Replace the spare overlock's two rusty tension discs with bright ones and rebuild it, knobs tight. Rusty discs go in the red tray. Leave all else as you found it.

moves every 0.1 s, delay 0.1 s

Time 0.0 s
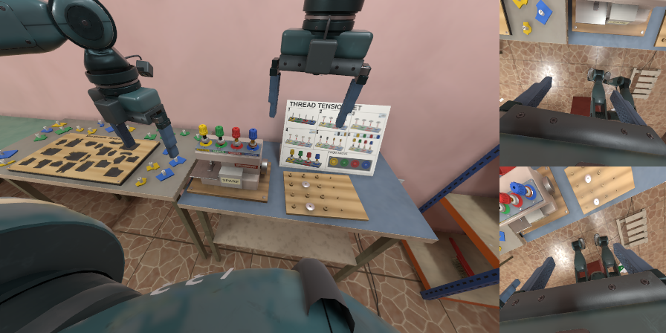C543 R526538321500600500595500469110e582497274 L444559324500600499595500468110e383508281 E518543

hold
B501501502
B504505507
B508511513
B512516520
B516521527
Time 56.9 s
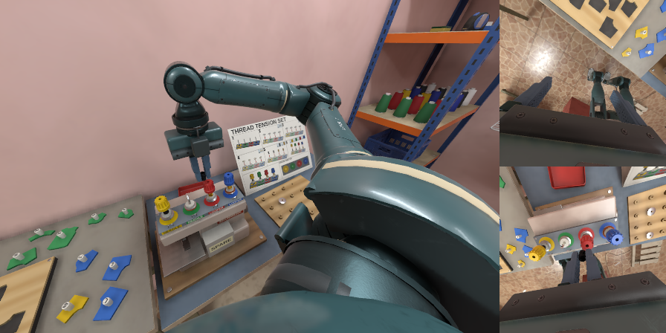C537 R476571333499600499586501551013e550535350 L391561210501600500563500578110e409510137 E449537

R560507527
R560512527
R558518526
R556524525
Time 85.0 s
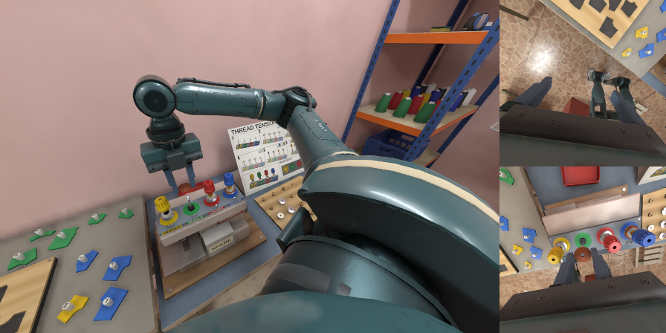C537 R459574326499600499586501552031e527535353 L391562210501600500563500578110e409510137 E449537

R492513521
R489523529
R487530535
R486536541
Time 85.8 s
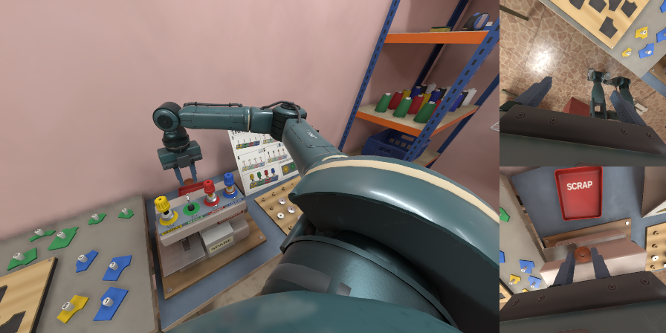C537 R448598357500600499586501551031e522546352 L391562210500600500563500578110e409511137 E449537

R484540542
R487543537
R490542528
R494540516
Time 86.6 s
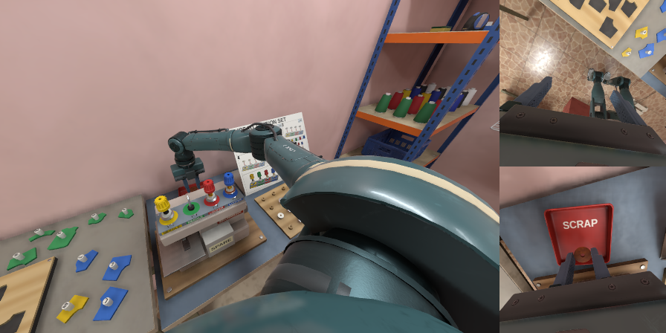C537 R441625374499600500586501552031e510556349 L391561210501600500563500578110e409510137 E449537

hold
hold
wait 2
R500504499
R500509499
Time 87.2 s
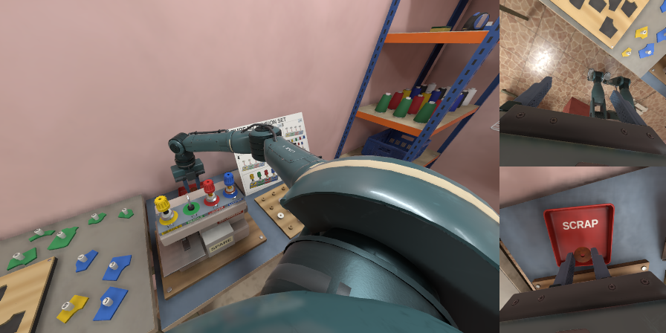C537 R441625374499600500586501552031e510557349 L391561210501600500563500578110e409510137 E449537

R499517498
R499523498e494507497
R499524498
R500521500
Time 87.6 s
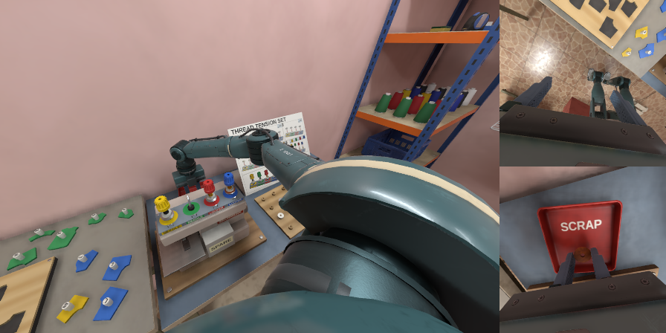C537 R441634374499600499586501551031e508560348 L391561210501600500563500578110e409510137 E449537

R500515500
R500510500
R500505500
hold
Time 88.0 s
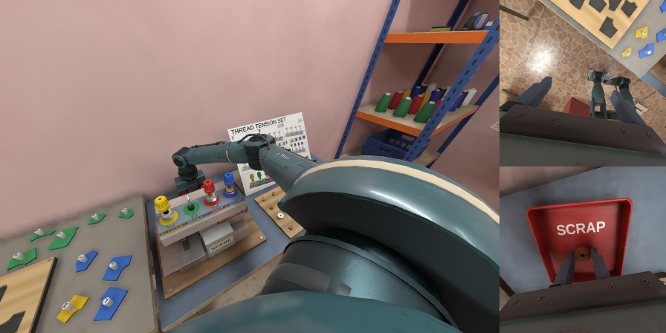C537 R441639373499600500586501551031e507562347 L391561210501600500563500578110e409510137 E449537

hold
hold
R500500500499500500510
hold
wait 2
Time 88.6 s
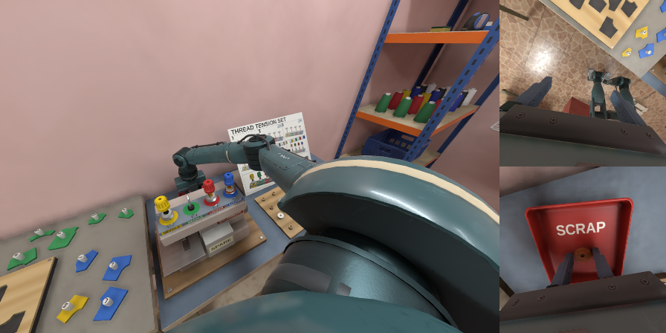C537 R441639374499600499586501551041e507562347 L391561210501600500563500578110e409510137 E449537

R500499500
R500494500
R500488501
R500479501
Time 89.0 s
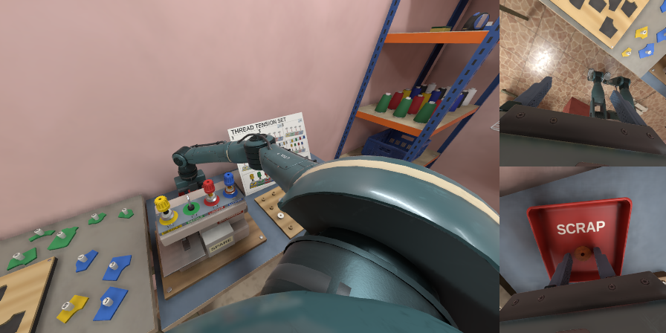C537 R441636374499600499586501552041e508561347 L391561210501600500563500578110e409510137 E449537

R501471500
R503463500
R508459500
R522460499e528479510
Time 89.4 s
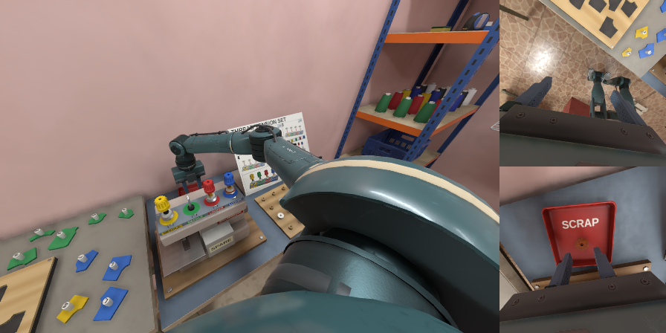C537 R442622373499600499586501552041e512555350 L391561210501600500563500578110e409510137 E449537

R537464498e544478510
R548465498500500500500e552482508
R553464497
R555463497
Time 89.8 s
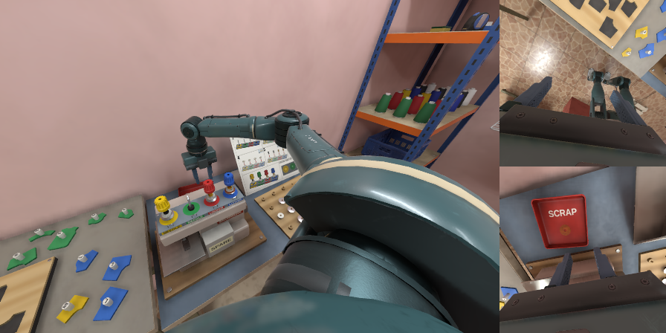C537 R461606372499600499586501552041e533547353 L391561210501600500563500578110e409510137 E449537

R555464497
R555469497
R554476497
R554493497
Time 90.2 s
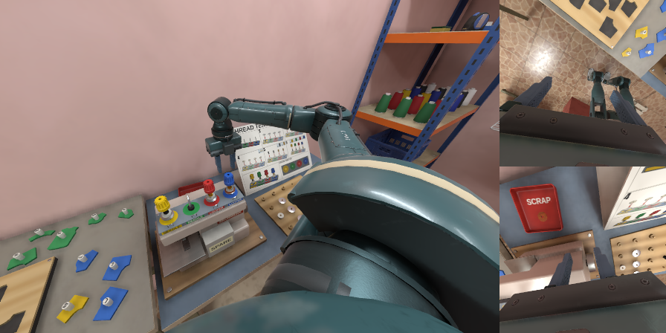C537 R484593371499600500586501552041e556543349 L391561210501600500563500578110e409510137 E449537

R556510497
R557524497
R556531497
R557535496
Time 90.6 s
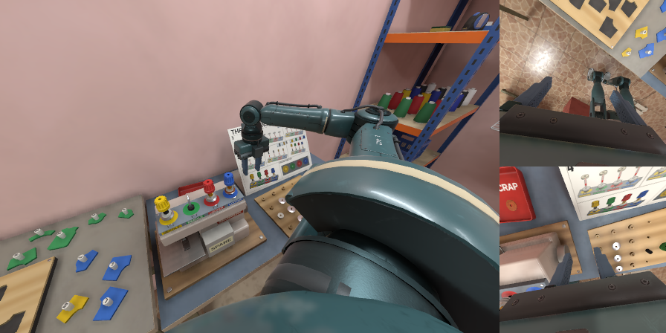C537 R507601369499600499586502552041e576543339 L391561210501600500563500578110e409510137 E449537

R556535496
R552538497e529496474
R545542497e521498480
R531543498
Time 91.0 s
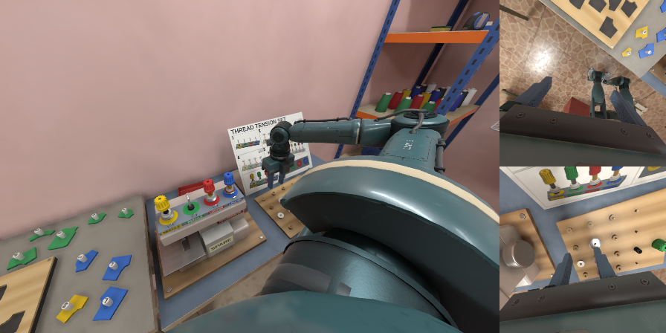C537 R529617367499600499586502551041e588541328 L391561210501600500563500578110e409510137 E449537

R517539499
R507529499
R502518500
R500509500
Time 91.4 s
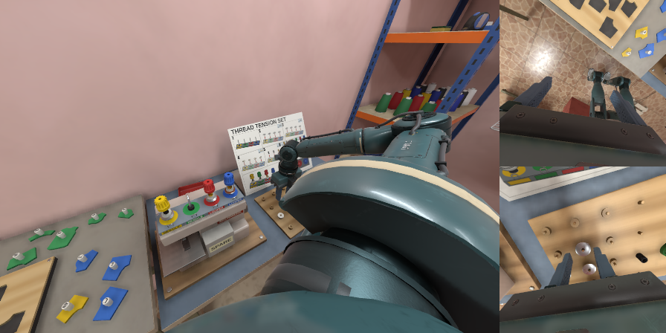C537 R534630367499600499586502551041e588541329 L391561210501600500563500578110e409510137 E449537

hold
R500500500
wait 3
R500503500
R500506500
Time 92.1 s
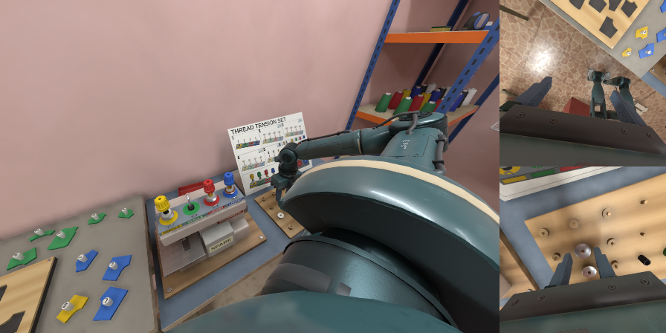C537 R533631367499600499586502551041e587541329 L391561210501600500563500578110e409510137 E449537

R500508500
R500508501
hold
R500502500
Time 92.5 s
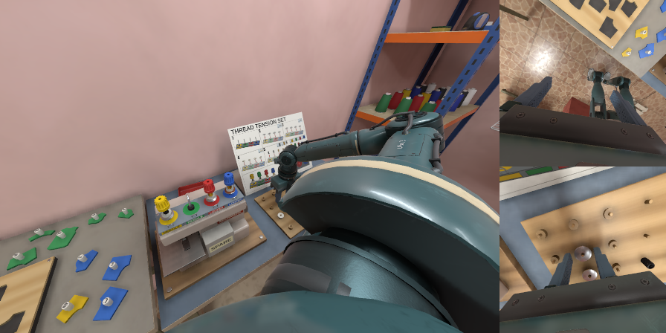C537 R534634367499600499586502551041e586542331 L391561210501600500563500578110e409510137 E449537

hold
hold
R500500500500500500485
hold
hold
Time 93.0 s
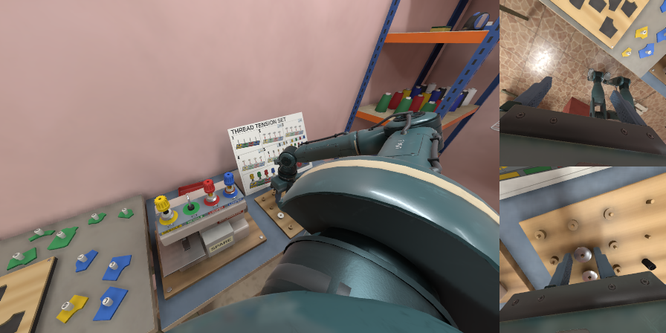C537 R534635367499600499586502551032e586542331 L391561210501600500563500578110e409510137 E449537

hold
R500499500
R500494500
R500487500501500500494
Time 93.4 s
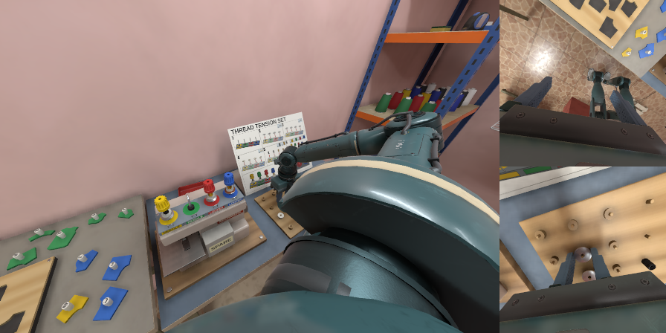C537 R534634367499600499586502551031e586542330 L391561210501600500563500578110e409510137 E449537

R500475500
R499464499
R492454496
R483448491e506502494
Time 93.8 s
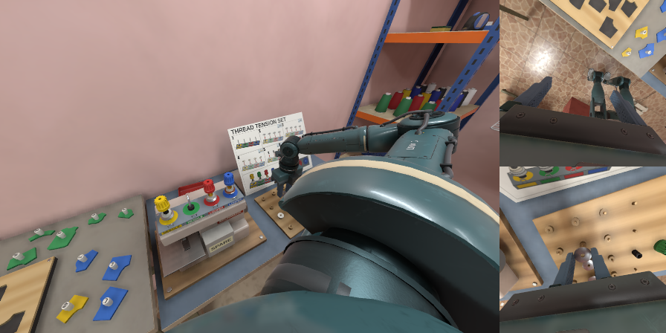C537 R532620367499600500586501551031e590540326 L391561210501600500563500578110e409510137 E449537

R474448486
R467449482
R464451480
R462451479499500500500
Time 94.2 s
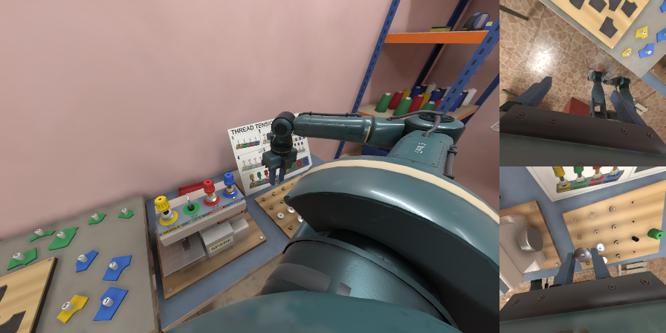C537 R520598360499600500586501552031e588541328 L391562210500600500563500578110e409510137 E449537

R462452479
R460454478
R456460475
R453467473
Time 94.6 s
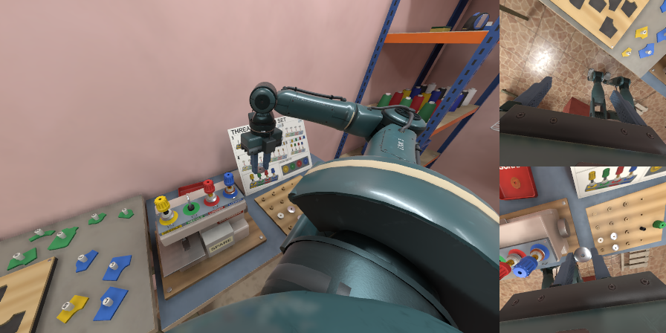C537 R503579350499600500586501552031e575541340 L391561210500600500563500578110e409510137 E449537

R449475471
R446483470e443492525
R444492469e439489520
R444497469
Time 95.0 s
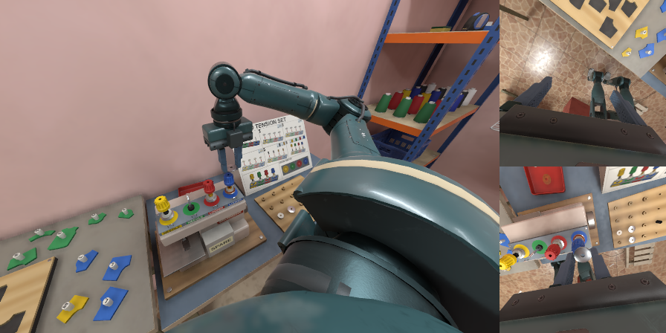C537 R481571338500600500586500552031e551538350 L391561210500600500563500578110e409510137 E449537

R448501470
R454505473
R466513480
R477520487
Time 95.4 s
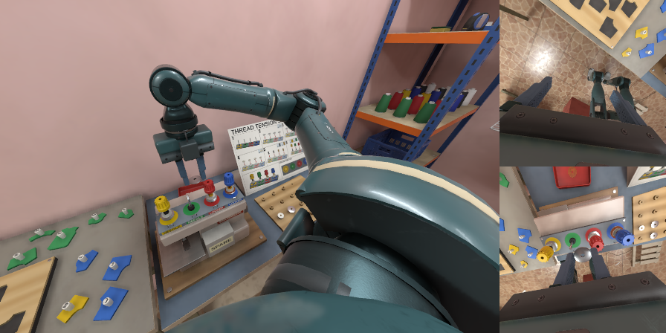C537 R462573327500600500586500552031e529537353 L391561210500600500563500578110e409510137 E449537

R489520494
R496515498
R500508500
hold
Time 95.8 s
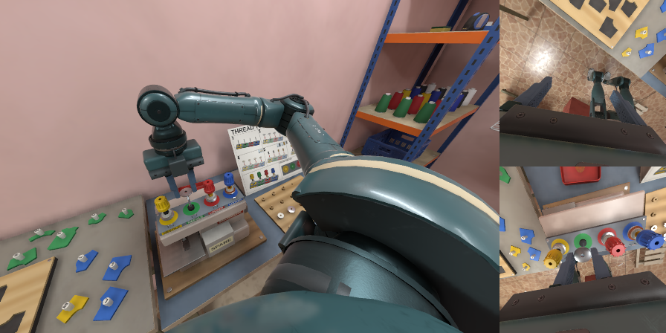C537 R459579325499600499586501552031e527540353 L391561210501600500563500578110e409510137 E449537

hold
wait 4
R500501500
R499503500
R500505500
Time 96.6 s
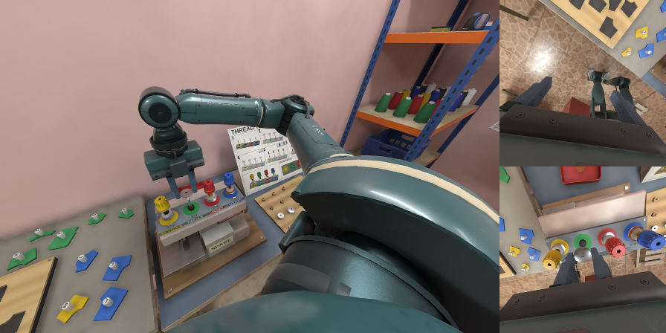C537 R459580325499600499586501552031e527540353 L391561210501600500563500578110e409510137 E449537

R500508500
R500513500
R500518500
R500521500
